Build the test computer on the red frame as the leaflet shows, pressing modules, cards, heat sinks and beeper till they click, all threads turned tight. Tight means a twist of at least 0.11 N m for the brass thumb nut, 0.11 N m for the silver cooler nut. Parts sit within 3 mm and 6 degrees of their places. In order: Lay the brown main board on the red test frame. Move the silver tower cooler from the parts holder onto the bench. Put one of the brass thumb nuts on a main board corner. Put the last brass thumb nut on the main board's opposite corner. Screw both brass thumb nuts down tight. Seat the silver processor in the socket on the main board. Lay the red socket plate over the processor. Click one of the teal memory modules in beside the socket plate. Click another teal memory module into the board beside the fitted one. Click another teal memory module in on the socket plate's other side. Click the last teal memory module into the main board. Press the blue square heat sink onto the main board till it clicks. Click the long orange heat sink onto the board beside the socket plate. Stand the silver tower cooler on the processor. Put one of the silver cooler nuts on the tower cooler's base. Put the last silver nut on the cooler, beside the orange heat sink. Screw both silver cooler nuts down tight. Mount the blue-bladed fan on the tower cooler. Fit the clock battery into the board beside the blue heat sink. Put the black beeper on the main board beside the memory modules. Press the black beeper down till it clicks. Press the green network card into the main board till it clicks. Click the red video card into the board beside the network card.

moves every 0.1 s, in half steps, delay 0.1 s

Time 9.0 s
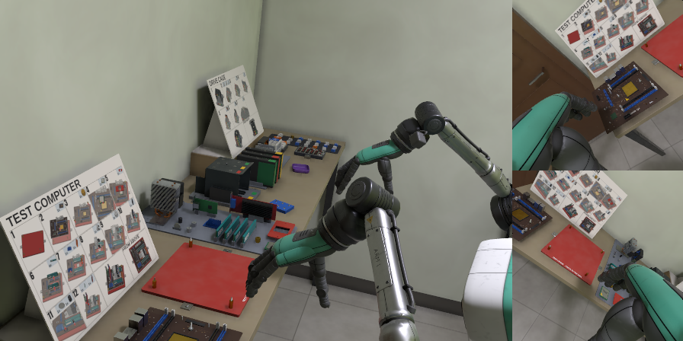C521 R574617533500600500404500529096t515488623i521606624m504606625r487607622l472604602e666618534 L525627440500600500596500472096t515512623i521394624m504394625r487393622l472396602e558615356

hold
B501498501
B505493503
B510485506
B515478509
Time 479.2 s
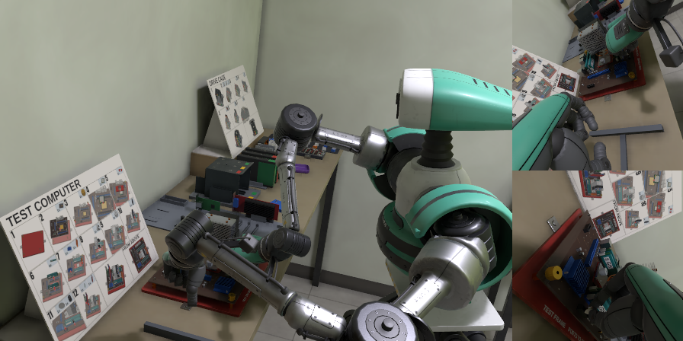C521 R509675533506584554405487530000t513541623i517554626m506544565r490541558l480538554e534592572 L483654469500600499515499401008t517469606i518436608m506456574r490460566l478461560e555623406

R502484499
R502488499
hold
hold
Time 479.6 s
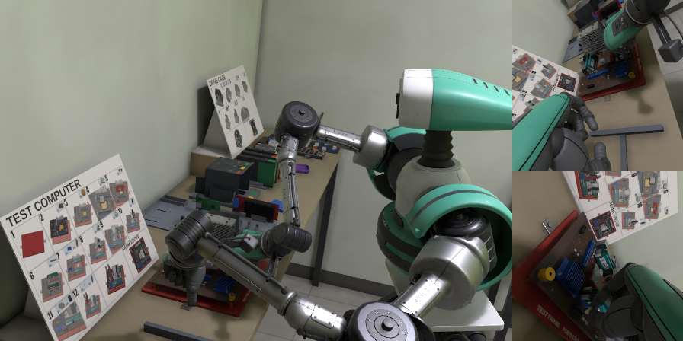C521 R509673532506584554405487530000t513541623i517554626m506544565r490541558l480538554e534591573 L483654469500600499515499401008t517469606i518436608m506456574r490460566l478461560e555623406

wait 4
R502500499
hold
hold
hold
R501500502
R501502502499502503500
R500502500502504506500
R502502499503506508500
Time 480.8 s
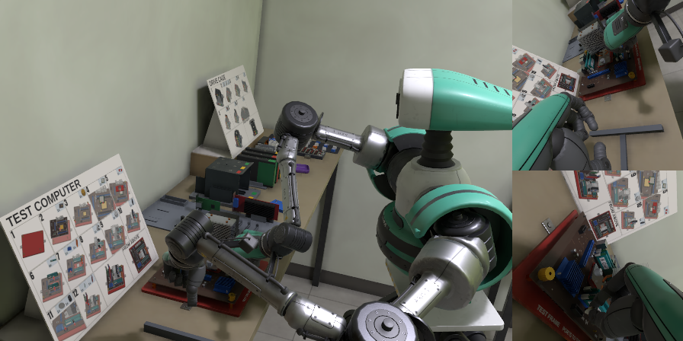C521 R509673532505584554406485531000t513541623i517554626m506544565r490541558l480538554e534592572 L483654469500600499515499401008t517469606i518436608m506456574r490460566l478461560e555623406

R502504499503506512500
R501506502504508517500
R503508501505512521500
R503508501505514521500
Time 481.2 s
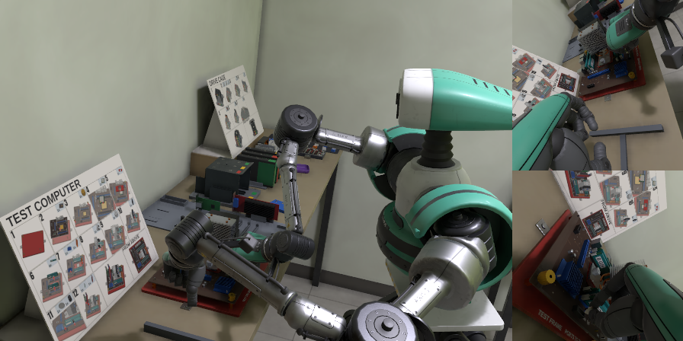C521 R509674532500583556410476536000t513541623i517554626m506544565r490541558l480538554e533594568 L483654469500600499515499401008t517469606i518436608m506456574r490460566l478461560e555623406

R502506499505508514500
hold
hold
hold
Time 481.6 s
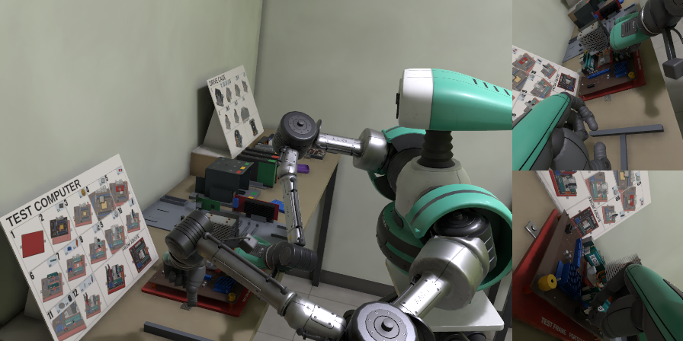C521 R509675532496581558414467539000t513541623i517554626m506544565r490541558l480538554e533596565 L483654469500600499515499401008t517469606i518436608m506456574r490460566l478461560e555623406

hold
R500502500
R500504500
R500504500
R501504502
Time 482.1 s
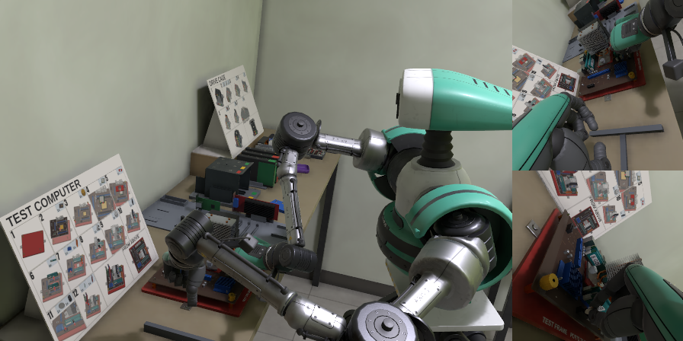C521 R509676532496581558414467539000t513541623i517554626m506544565r490541558l480538554e533597565 L483654469500600499515499401008t517469606i518436608m506456574r490460566l478461560e555623406

R501504502
R500504500
R502504499
R502502499
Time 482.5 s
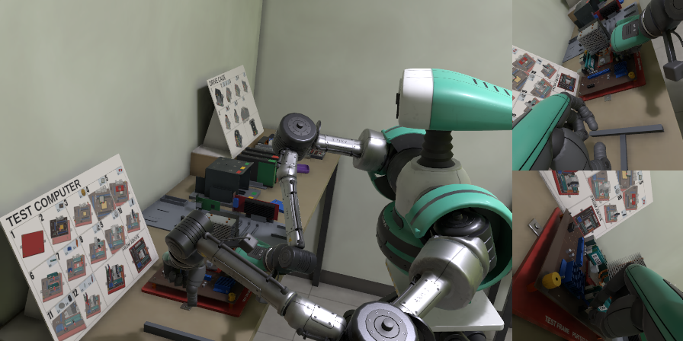C521 R509677532496581558414467539000t513541623i517554626m506544565r490541558l480538554e533597565 L483654469500600499515499401008t517469606i518436608m506456574r490460566l478461560e555623406

R500500500
R500500500
hold
hold
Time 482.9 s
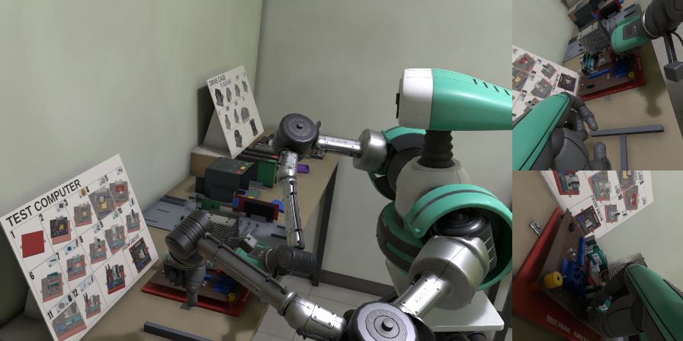C521 R509677532496581558414467539000t513541623i517554626m506544565r490541558l480538554e533597565 L483654469500600499515499401008t517469606i518436608m506456574r490460566l478461560e555623406

Rt502505499i501494498l500499500
Rt501500500i500499500l500500501
Rt500499500i500501500l500501500
Rt500499500i500501500l500501500
Rt500498500i500502500
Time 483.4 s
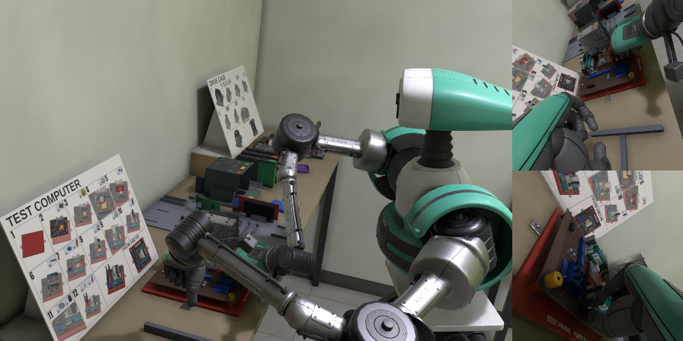C521 R509677532496581558414467539000t513539624i517555626m506544565r490541558l479539554e533597565 L483654469500600499515499401008t517469606i518436608m506456574r490460566l478461560e555623406

Rt500498500i499503500
Rt500497499i499503499
Rt501498500i499503499m500500502r500500502l500500502
Rt501498501m500501504r500500504l500500503
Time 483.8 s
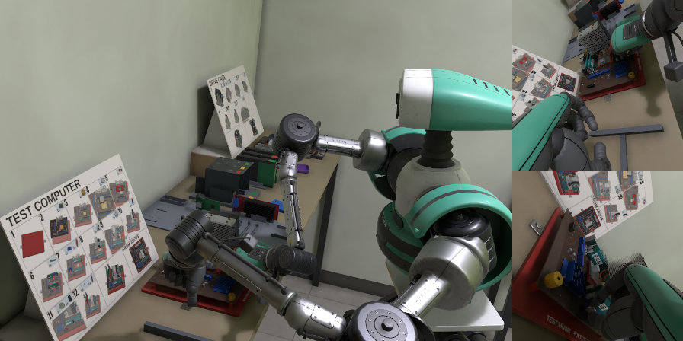C521 R509677532496581558414467539000t513537623i516558625m506544566r490541559l479539554e533597565 L483654469500600499515499401008t517469606i518436608m506456574r490460566l478461560e555623406

Rt501498501m500500504r500499503l500500503
Rm500501504r500500502l500501503
R500498500t501499500m500500502r500500502l500500502
R500494500m500500502
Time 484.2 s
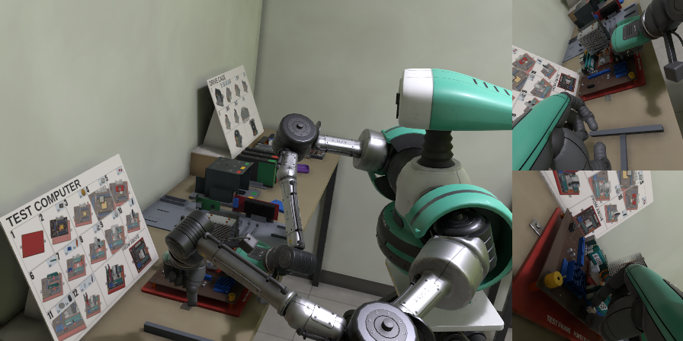C521 R509677532496581558414467539002t514535624i516560625m507544570r490541562l478539558e533597565 L483654469500600499515499401008t517469606i518436608m506456574r490460566l478461560e555623406

R500488500m500500502r500500502l501500501
R500480500r500500502e503482501
R501472502m500500502
R503476501r500500502
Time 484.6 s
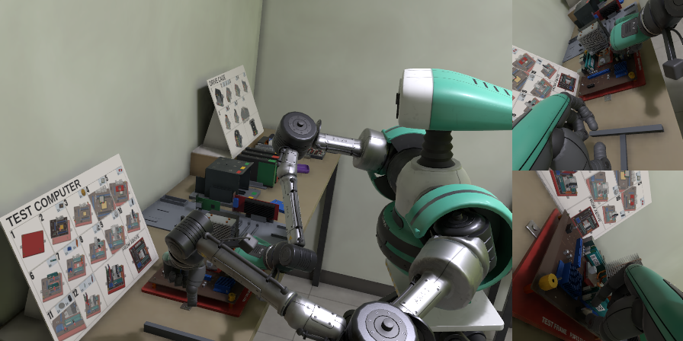C521 R509674532495581558414467539002t515535624i516560625m507544573r491541565l479539559e534594565 L483654469500600499515499401008t517469606i518436608m506456574r490460566l478461560e555623406

hold
R500496500
hold
hold
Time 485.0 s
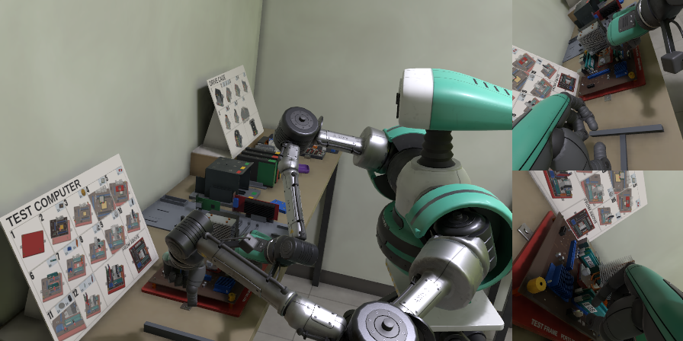C521 R509672532496581558414468539002t515535624i516560625m507544574r491541566l479539559e534593566 L483654469500600499515499401008t517469606i518436608m506456574r490460566l478461560e555623406

R500482500t500495500i499504500
R500460500e506472508
R501434502e515438504 Le502500499
R501412502e529410500
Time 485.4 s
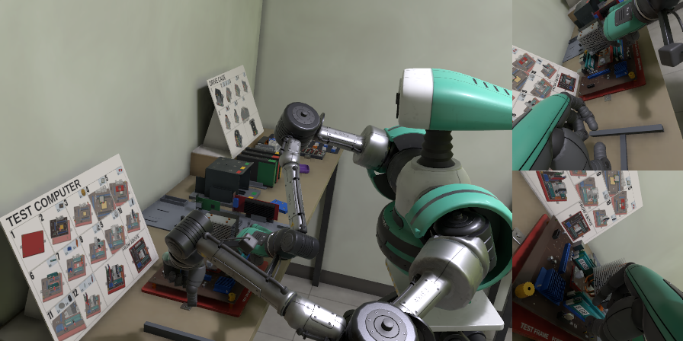C521 R509661533495582558414467539009t515530624i515563625m507544574r491541566l479539559e535586567 L483654469500600499515499401008t517469606i518436608m506456574r490460566l478461560e555623406

R501392502500500500500e533412514
R497386507499496498500e530432537
R481414540497482495500
R461450575494466492500
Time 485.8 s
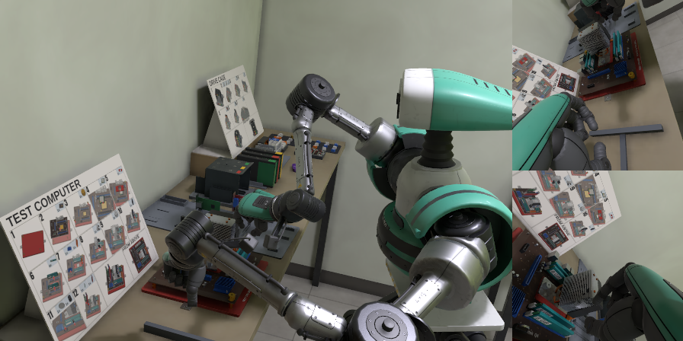C521 R506641538492583555410470531009t515530624i515563625m507544574r491541566l479539559e542571576 L483654469500600500515500401008t517469606i518436608m506456574r490460566l478461560e555623406

R451488599494456487500
R448512605493452486500e559504654
R448524605491450487500e574522655
R447524604489448488500e585558657
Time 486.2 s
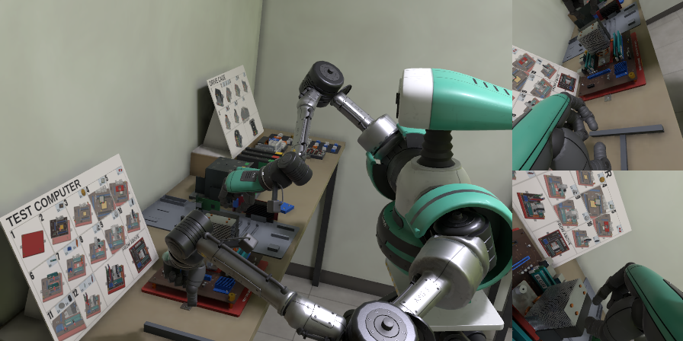C521 R494643560483587546402481498009t515530624i515563625m507544574r491541566l479539559e555571608 L483654469500600499515499401008t517469606i518436608m506456574r490460566l478461560e555623406

R447524604489446488500e594600652
R445528608491448487500e596616626
R443528612491450487500e592600589
R443526612491450487500
